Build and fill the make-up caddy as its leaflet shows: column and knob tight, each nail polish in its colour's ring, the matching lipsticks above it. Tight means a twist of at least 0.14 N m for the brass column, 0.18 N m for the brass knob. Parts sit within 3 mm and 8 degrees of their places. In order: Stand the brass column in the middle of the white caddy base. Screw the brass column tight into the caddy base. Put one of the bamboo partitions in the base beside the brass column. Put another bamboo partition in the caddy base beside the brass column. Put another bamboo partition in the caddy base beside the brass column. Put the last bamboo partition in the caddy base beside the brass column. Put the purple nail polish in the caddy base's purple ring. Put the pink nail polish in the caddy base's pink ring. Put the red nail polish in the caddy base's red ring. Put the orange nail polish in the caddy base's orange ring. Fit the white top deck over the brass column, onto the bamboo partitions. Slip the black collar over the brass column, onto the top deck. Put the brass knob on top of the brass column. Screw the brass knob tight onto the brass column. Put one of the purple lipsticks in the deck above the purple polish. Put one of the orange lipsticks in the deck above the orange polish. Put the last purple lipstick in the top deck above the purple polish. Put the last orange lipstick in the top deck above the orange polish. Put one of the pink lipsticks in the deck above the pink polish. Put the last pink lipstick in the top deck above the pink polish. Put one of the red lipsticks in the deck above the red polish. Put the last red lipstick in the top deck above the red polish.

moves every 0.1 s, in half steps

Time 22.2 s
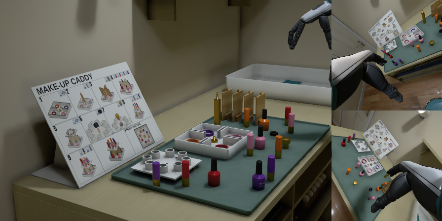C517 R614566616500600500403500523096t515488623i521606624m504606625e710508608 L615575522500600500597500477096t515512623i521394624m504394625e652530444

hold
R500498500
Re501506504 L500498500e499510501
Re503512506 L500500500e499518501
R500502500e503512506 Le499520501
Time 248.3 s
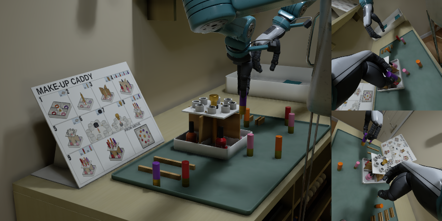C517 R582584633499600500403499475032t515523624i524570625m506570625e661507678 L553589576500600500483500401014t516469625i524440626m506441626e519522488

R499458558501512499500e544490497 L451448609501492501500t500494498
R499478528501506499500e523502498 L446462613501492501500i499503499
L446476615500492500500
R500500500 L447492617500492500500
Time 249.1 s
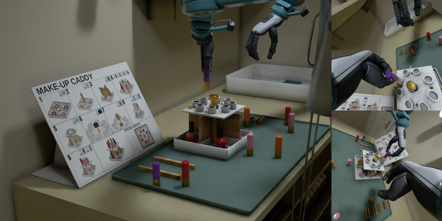C517 R582578641500600500402500480032t515523624i524570625m506570625e667506677 L532585621501600500493500400013t516469624i523440625m506441626e522522527

R500500500 L491536514
L497520500
L499508499
hold
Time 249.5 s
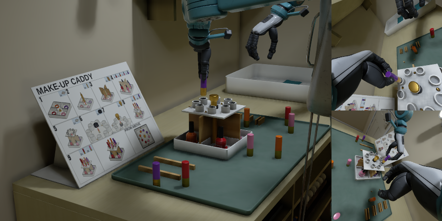C517 R582578641500600500402500480032t515523624i524570625m506570625e667506677 L530589623500600500493500400013t516469624i523440625m506441626e523525529

hold
hold
L499506499501500499500
L497512500500500497500
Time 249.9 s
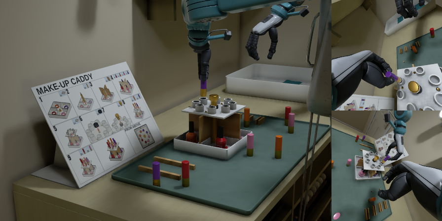C517 R582578641500600500402500480032t515523624i524570625m506570625e667506677 L530590622501600501493501400013t516469624i523440625m506441626e523525528

L499512501500500497500
L500510503
L499510501
L500508500
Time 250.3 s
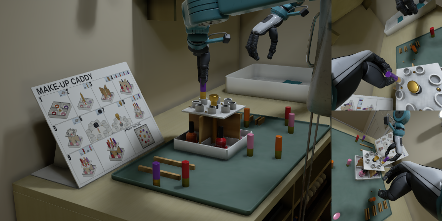C517 R582578641500600500402500480032t515523624i524570625m506570625e667506677 L530593623502600501493501400013t516469624i523440625m506441626e524527529

Le500496500
L500502500
L500500500
hold
hold
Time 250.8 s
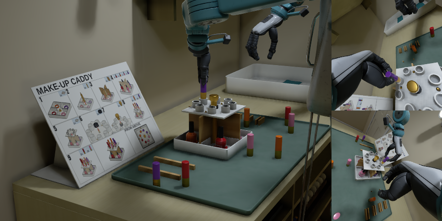C517 R582578641500600500402500480032t515523624i524570625m506570625e667506677 L530593623502600501493501400013t516469624i523440625m506441626e524527529

R499512484500496500500 L499512499t500496499i500502499m500502499
R499526463500492500500 L500522500t500499500i500501500m500501500
R500544435500488500500 L500520500t500501500i500499500m500499500
R500560412500482500500 L500510500t500501500i500498500m500499500
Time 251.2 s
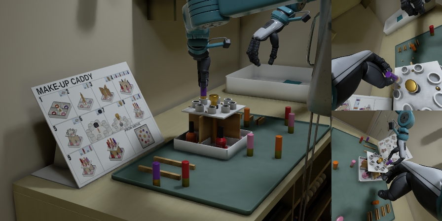C517 R582583633500600500403500475032t515523624i524570625m506570625e661509678 L530596623502600501493501400015t515470624i524440626m506440626e524528529

R501570398500478500500 L500504500t500502500i500498500m500498500
R501572395499478501500 L500500500t500502500i500497500m500497500
R501572395499478501500 L500486500t500505500i500493500m500493500
R501572395500478500500e420576470 L499468496t500506500i500492500m500491500
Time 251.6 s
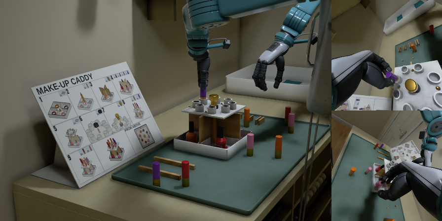C517 R582599611500600500409500460032t515523624i524570625m506570625e645523675 L530596623502600501493501400021t515473624i524436625m506437626e524528529

R501572395500478500500e422576460 L490446477500494500500t500504500
R502572397499478501500e431578452 L478434452500486500500
R501572404499480501500 L462464421500476500500
R502568417500482500500 L451508398499470499500e477490401
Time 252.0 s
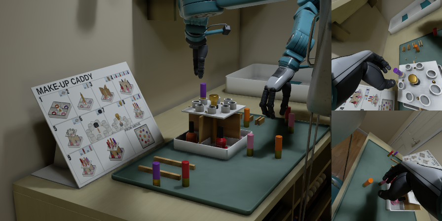C517 R583615589500600500416500446032t515523624i524570625m506570625e630540665 L526585613501600501504501400032t515477624i524430626m506430626e519521518

R501552448500488500500 L448534388499466499500e486502396
R499534476 L448542388497466500500
R502516493 L449544389497468500500
L449542389499468501500
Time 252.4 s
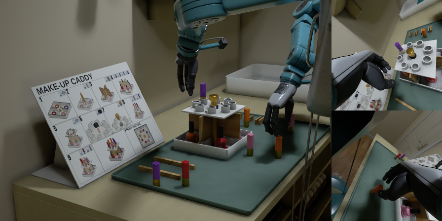C517 R583623581500600500419500441032t515523624i524570625m506570625e626547659 L514593588501600501528500404032t515477624i524430626m506429626e518524495

R500500500 L448542388499468501500
L448542388499466501500
L448542388499466501500e526504419
L448544388500468500500
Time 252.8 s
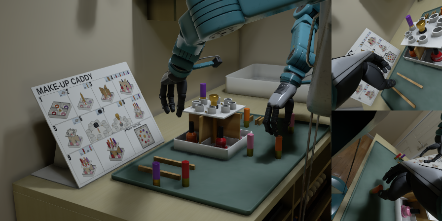C517 R583623581500600500419500441032t515523624i524570625m506570625e626547659 L503602564500600500551500414032t515477624i524430626m506429626e523526476

L448546390500468500500
L450550396499470501500
L459560415499474501500
L470568438499482501500
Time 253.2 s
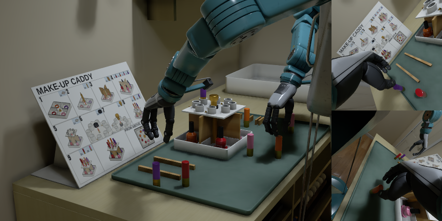C517 R583623581500600500419500441032t515523624i524570625m506570625e626547659 L493614542500600500569500428032t515477624i524430626m506429626e529528464

L484556465499490501500
L495536488500496500500
L499518499
hold
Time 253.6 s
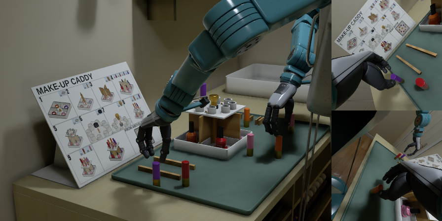C517 R583623581500600500419500441032t515523624i524570625m506570625e626547659 L491622537500600500572500431032t515477624i524430626m506429626e530532465

L501500501
hold
hold
hold
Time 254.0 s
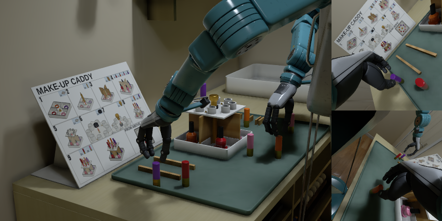C517 R583623581500600500419500441032t515523624i524570625m506570625e626547659 L491622537500600500572500431032t515477624i524430626m506429626e530532465

R501516501t500505500i500496500m500496500
R503532500500498500500
R503532500i500496500m500496500
R500522500t500504500i500496500m500496500
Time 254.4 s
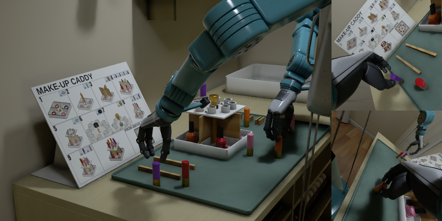C517 R583628582500600500420500441023t515528624i524566625m506566625e627549658 L491622537500600500572500431032t515477624i524430626m506429626e530532465

R500512500t500504500i500496500m500496500
Rt500504500i500496500m500496500
Rt500504500i500495500m500496500
Rt500504500i500495500m500496500
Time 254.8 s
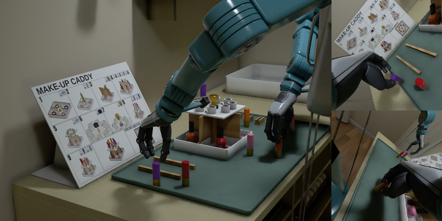C517 R583629581500600500420500441016t515531624i524562625m506562625e628550658 L491622537500600500572500431032t515477624i524430626m506429626e530532465

Rt500499500i500495500m500501500
Rt500503499i500499499m500499499
Rt500506498i500499499m500498499
Ri500500499
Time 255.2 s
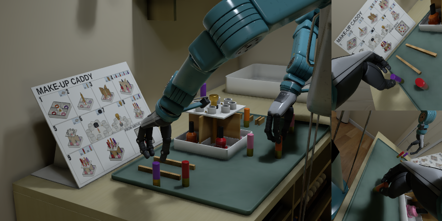C517 R583629582500600500420500441014t515532624i524560625m507562625e628550658 L491622537500600500572500431032t515477624i524430626m506429626e530532465

R500498500t500505499
R500484500
R494462503500502500500
R474426513500506500500i499498500e481450521
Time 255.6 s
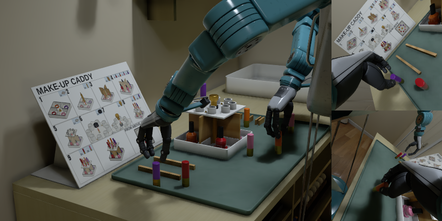C517 R582623582500600500419500442014t515532624i524560625m507562625e627548659 L491622537500600500572500431032t515477624i524430626m506429626e530532465

R452396528500512500500e471424527
R434386537500518500500e469412526
R423388541500520500500t501504499m500497499e471412519
R419394545500520500500t501505499e474412513
